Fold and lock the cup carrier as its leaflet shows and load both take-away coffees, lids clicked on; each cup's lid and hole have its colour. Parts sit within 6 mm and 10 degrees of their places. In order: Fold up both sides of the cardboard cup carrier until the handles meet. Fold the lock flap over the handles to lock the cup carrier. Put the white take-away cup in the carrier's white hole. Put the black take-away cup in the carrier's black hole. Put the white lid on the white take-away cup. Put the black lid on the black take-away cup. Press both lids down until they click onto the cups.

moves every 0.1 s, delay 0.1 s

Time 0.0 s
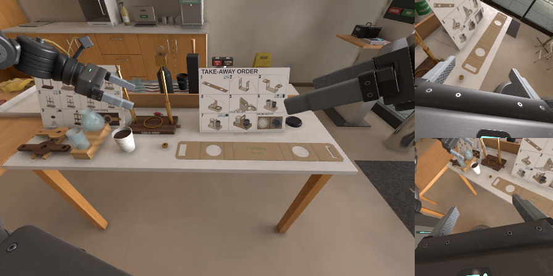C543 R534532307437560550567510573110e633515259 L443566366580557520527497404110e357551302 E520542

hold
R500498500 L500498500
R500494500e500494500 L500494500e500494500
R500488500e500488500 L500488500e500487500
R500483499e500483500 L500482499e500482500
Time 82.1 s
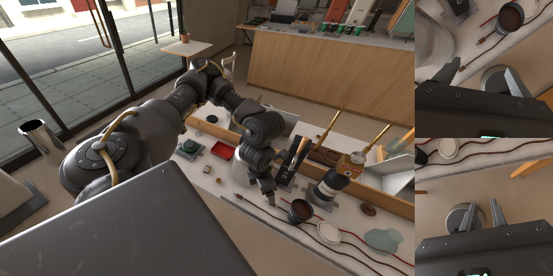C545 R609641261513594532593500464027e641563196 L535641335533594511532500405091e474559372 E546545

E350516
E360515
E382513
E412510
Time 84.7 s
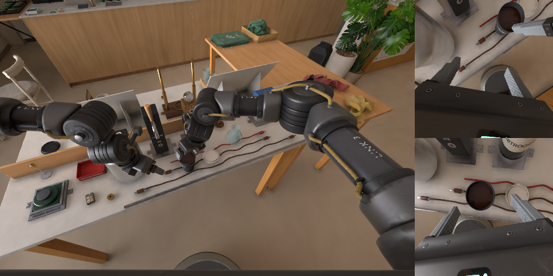C550 R477652356476594526574500567105e549571326 L447639329515594531591500458091e379557311 E500550

R496510503
hold
hold
hold
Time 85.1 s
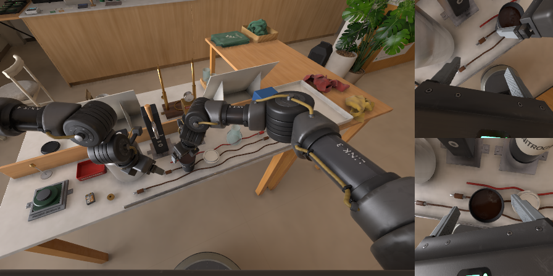C550 R474657357476593527574499568105e548572326 L447639329515594531591500458091e378557311 E500550

hold
hold
R501500500
hold
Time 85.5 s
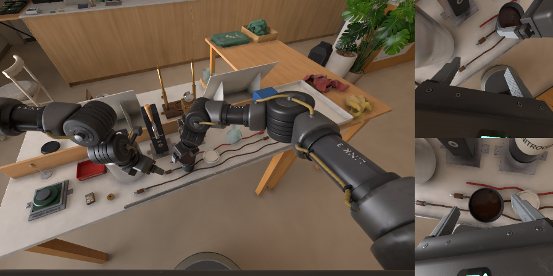C550 R475657357476593527574499568105e548572325 L447639329515594531591500458091e379557311 E500550

hold
hold
hold
R499511500499500500497
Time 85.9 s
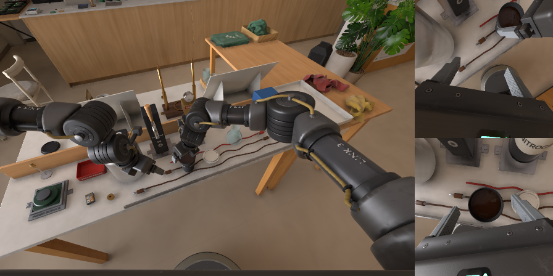C550 R475657357476593527574499568105e548572326 L447639329515594531591500458091e378557311 E500550

R498521501
R498523500500500501497
R499519500
R500512500500500500497
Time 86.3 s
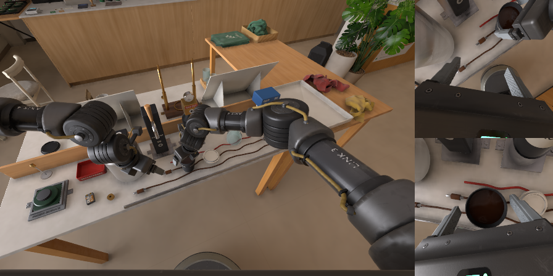C550 R474666357476593526574500568100e546578324 L447639329515594531591500458091e378557311 E500550

hold
R500500500500500500497
hold
R501500500500500500497
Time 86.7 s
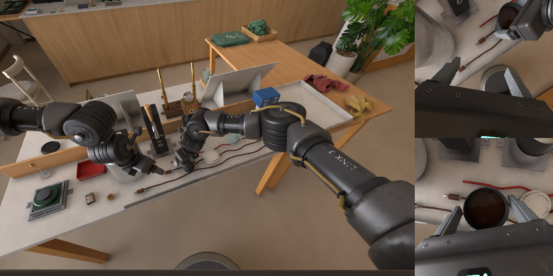C550 R474667358476594526574500568094e546579324 L447639329515594531591500458091e378557311 E500550

hold
R500499500500500500497
hold
R500499500500500500497
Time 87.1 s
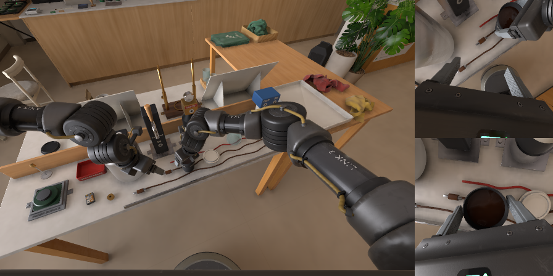C550 R474667358476594526574500568088e546579324 L447639329515594531591500458091e378557311 E500550

hold
R500500500500500500497
hold
R500500499500500500497
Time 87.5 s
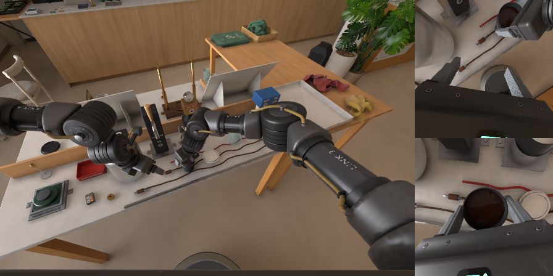C550 R474666358476594526574500568082e546578324 L447639329515594531591500458091e378557311 E500550

hold
R500500499500500500497
hold
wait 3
R501482499
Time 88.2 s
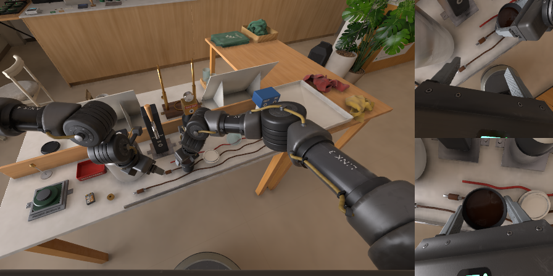C550 R474666357476594526574500568079e546578324 L447639329515594531591500458091e378557311 E500550

R502463498
R503453499
R507455496e512469508 L503500500500500500514
R520465491500502500500 L508501503
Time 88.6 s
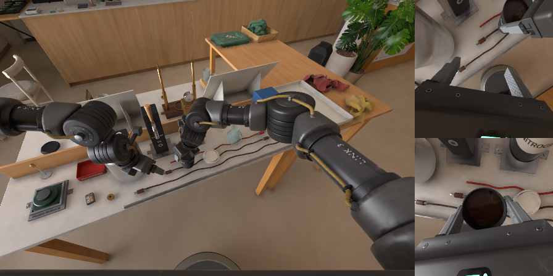C550 R475655357476594526574500568079e549571326 L447639329515594531591500458091e378557311 E500550

R533477486500504500500 L514501506500501500500
R542490484500505500500 L518501508
R546496483500506500500 L520502509500501500500
R547499481500506500500 L519502509500501500500
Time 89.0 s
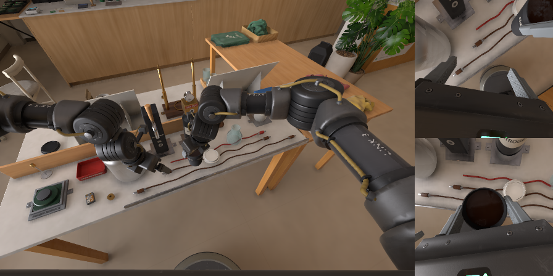C550 R487644352477594527577500564079e562564328 L452639332515594531590500457105e383558314 E500550

R546499481500505500500 L518502508
R546499481500505500500 L518502508501501500500
R546500481500505500500 L520503509501502500500
R548500480500506500500 L525508514
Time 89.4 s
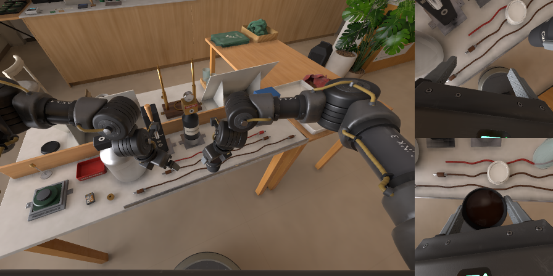C550 R509644343480593530582500557079e585565326 L461641336516594531589500455105e393559320 E500550

R547499480499506500500e541493490 L530513518500502500500
R544499481499505500500e537485490 L535519522500502500500
R540500483500505500500e532486489 L537523524501502500500
R539500484500505499500e533492488 L538525526501503500500
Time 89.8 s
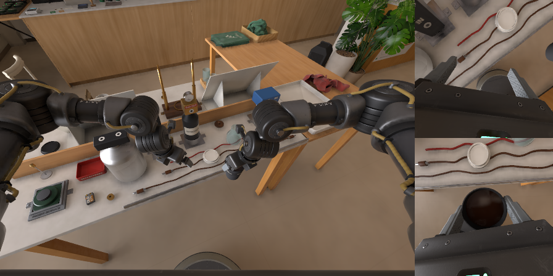C550 R526644335481593531586501551079e597562323 L472646343516594530588500453105e402564323 E500550

R538499484500504499500e533497485 L538526526
R536499485500504500500e533497483 L538527526501502499500
R533499486499504500500 L536527527501503499500
R524499489500503500500 L531528527
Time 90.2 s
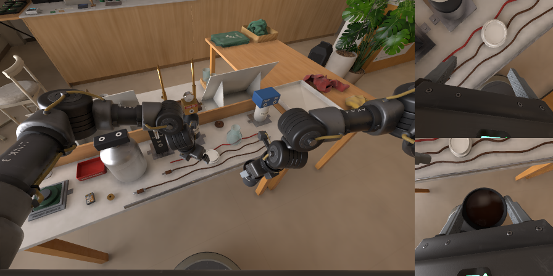C550 R542644329484593532589500545079e611560316 L489657354517594530587500450105e419572326 E500550

R515500493 L525530527501502500500
R507500496 L520534528
L517533527501501499500
L509520517
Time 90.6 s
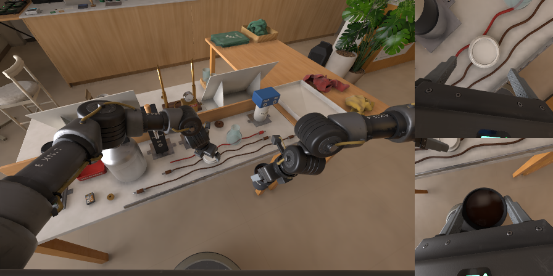C550 R550644325484593532590500543079e618560311 L501672368518594530585500447105e438582324 E500550

L502507506
hold
hold
hold
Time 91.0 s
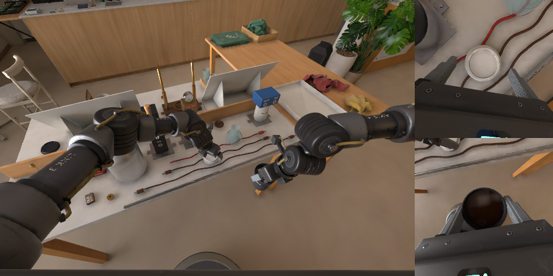C550 R550644325485593532590500543079e618560311 L503676370519593530585500447105e440583324 E500550

hold
L502507504500501500497
L503515506
L502517504
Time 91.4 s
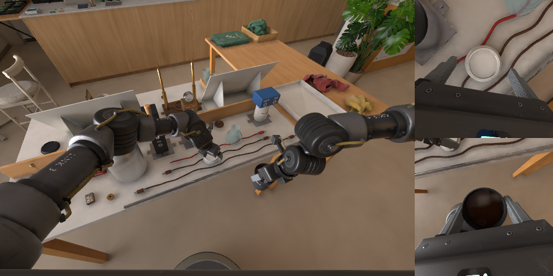C550 R550644325485593532590500543079e618560311 L503678371520593530584500446105e443585323 E500550

L500515501500500500497
L499509500
hold
hold
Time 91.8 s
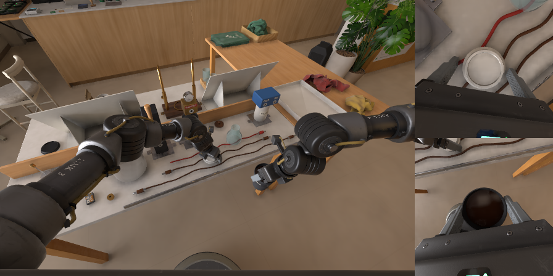C550 R550644325485593532590500543079e618560311 L503683372519593530584500446099e444588322 E500550

L500500500501500500497
hold
L500500499500500500497
hold
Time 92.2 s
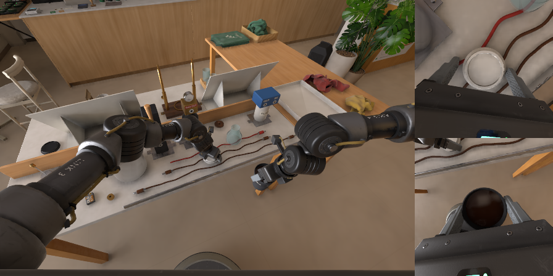C550 R550644325485593532590500543079e618560311 L504683372519593531584500446093e444588322 E500550

L500499500500500500497
hold
L500499500500500500497
hold
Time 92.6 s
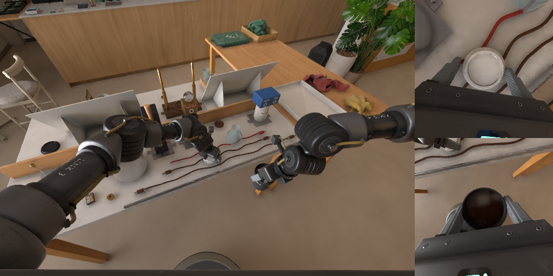C550 R550644325485593532590500543079e618560311 L504683372519593530584500446090e444588322 E500550

L500500500500500500497
hold
L500500499500500500497
hold
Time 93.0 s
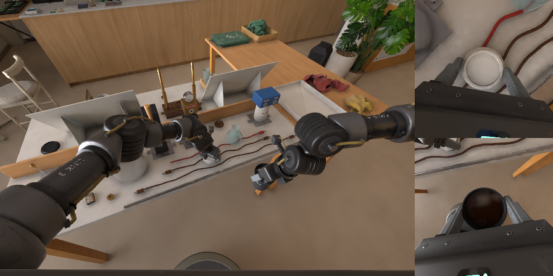C550 R550644325485593532590500543079e618560311 L504683372519593530584500446084e445588322 E500550

hold
hold
L499482497
L499464494
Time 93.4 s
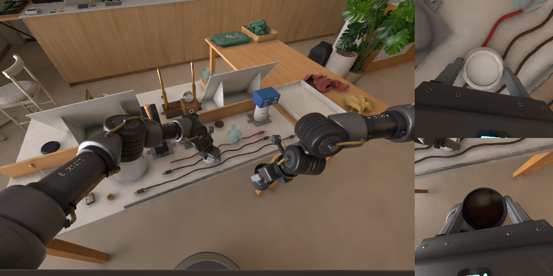C550 R550644325485593532590500543079e618560311 L503681371519593530584500446084e443586322 E500550

L499455493
L497458490
L491460484500499500500e478473508
L483464477500498500500
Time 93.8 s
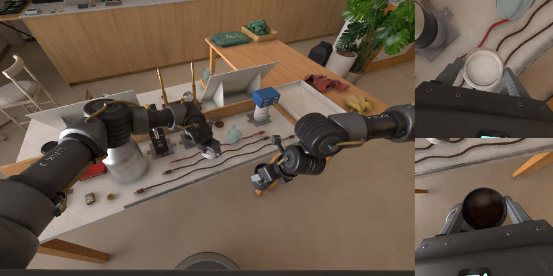C550 R550644325484593532590500543079e618560311 L502662367519593531585500447084e434575326 E500550

L474472471
L469479467499498500500
L466481465499497500500
L465482464499497500500
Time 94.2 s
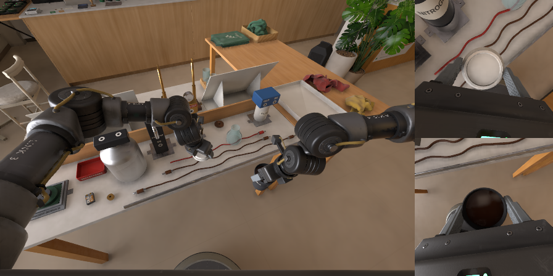C550 R550644325485593532590500543079e618560311 L492653356519593531586500449084e423570327 E500550

L465483465
L464484466500498501500
L461486467500497501500e468486493
L459487468499497500500e467476492
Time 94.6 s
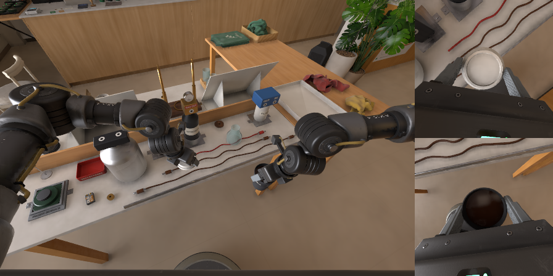C550 R550644325484593532590500543079e618560311 L477646341517593532588500452084e408566325 E500550

L457488470499497500500e466477489
L456489472499497500500e463482485
L456490473499497500500
L459491475
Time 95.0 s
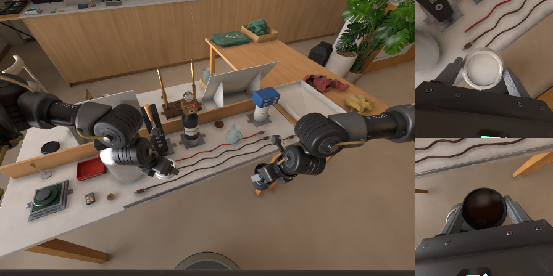C550 R550644325484593532590500543079e618560311 L456640328516593533590500456084e388556318 E500550

L474495483499499501500
L490498494
hold
hold
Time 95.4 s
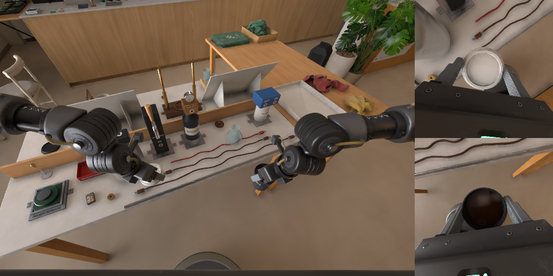C550 R550644325485593532590500543079e619560311 L449639324515593532590500457084e382555314 E500550

hold
hold
L499500499
L499500499
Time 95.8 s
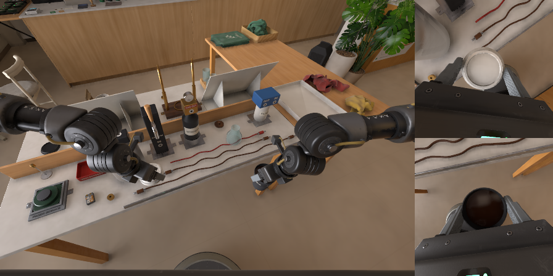C550 R550644325485593532590500543079e619560311 L449639324515593532590500457084e383555314 E500550

hold
hold
hold
hold
B500500501
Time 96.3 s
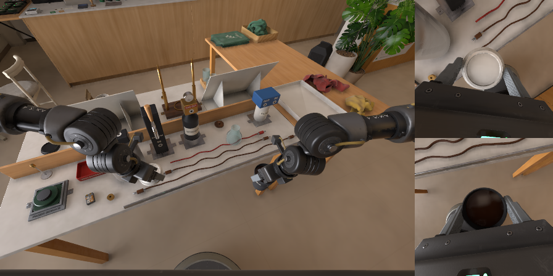C550 R550644325485593532590500543079e618560311 L449639324515593532590500457084e382555314 E500550

B500500506
B500500512
B500500518
B500500524
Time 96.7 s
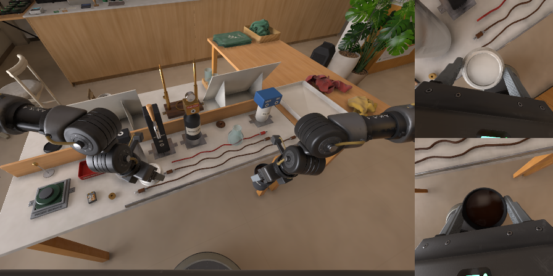C550 R550644325484593532590500543079e618560311 L449639324515593532590500457084e382555314 E500550

R499499500 B500500531
B500500536
R499499500 L499500499 B500500541
B500500546
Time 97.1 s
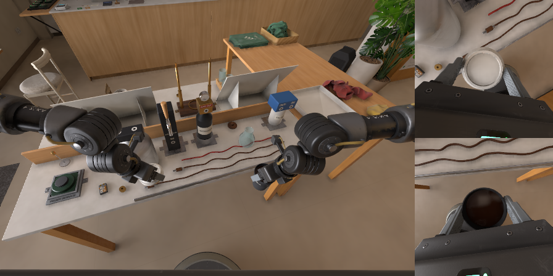C550 R550644326485593532590500543079e617560313 L449639324515593532590500457084e381555312 E500550

B500500552
B500500556
L499500500 B500500560
L499500500500499500500 B500500564
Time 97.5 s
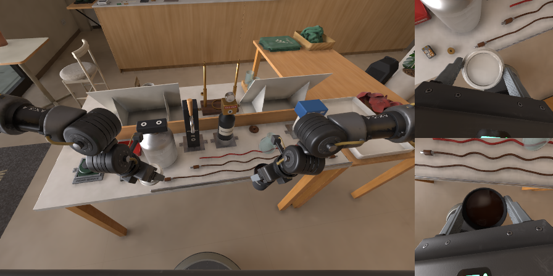C550 R550644326484593532590500543079e618560311 L449639323515593532590500457084e382555314 E500550

B500500569
R499499500 L499499499 B500500572
B500500575
B500500577
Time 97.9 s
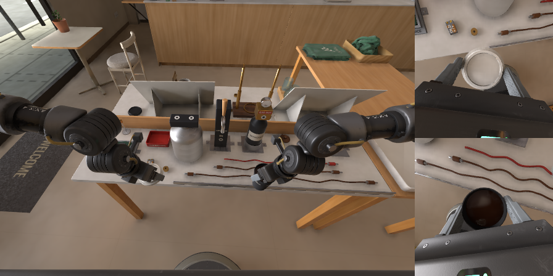C550 R550644326484593532590500543079e615560315 L449639323515594532591500458084e379555310 E500550

B500500579
B500500582
B500500582
B500500583
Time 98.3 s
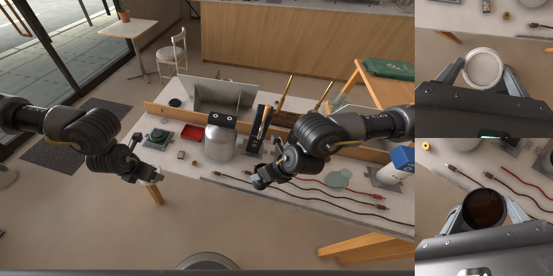C550 R550644326485593532590500543079e618560311 L449639323515594532591500458084e382555314 E500550

B500500585
R499498499 B500500584
B500500583
B500500583
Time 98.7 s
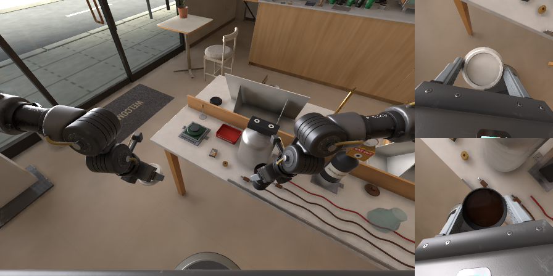C550 R550644326485593532590500543079e615560315 L449639323515594532591500458084e379555310 E500550

B500500582
B500500580
B500500578
B500500575
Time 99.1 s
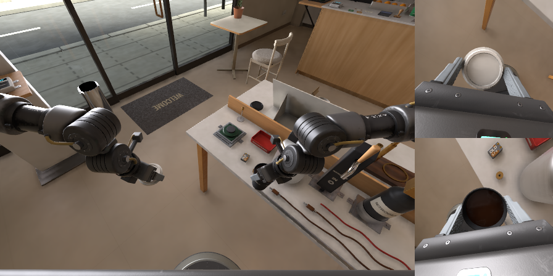C550 R550644326485593532590500543079e615560315 L449639323515594532591500458084e379555310 E500550

B500500572
R501499499 B500500568
B500500565
B500500561
